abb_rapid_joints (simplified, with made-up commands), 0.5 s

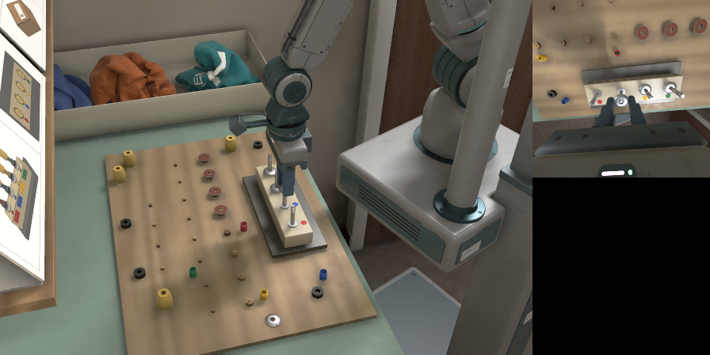R joints -70 22 2 132 -2 27 5, 173 344 107, -1 -1 -100, 93 -37 0, 25. Torso joints 517. Base. Camera -543 916 867, 63 -46 -63, -59 -81 0
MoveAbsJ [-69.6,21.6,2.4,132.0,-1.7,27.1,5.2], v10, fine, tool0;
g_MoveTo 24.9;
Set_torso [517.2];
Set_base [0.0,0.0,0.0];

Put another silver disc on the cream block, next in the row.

MoveAbsJ [-69.9,27.2,2.1,132.4,-2.4,21.0,5.7], v80, fine, tool0;
g_MoveTo 19.8;
Set_base [0.1,0.0,0.0];
